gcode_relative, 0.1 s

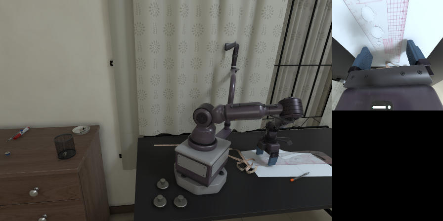R -219 -320 24, 0 0 -100, -74 67 0, 85. Camera -315 661 607, 58 -73 -36, -78 -62 1

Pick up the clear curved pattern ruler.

G91 G1 X0.2 Y-0.1 Z-3.6 A0.0 B0.0 C0.3 S85.4
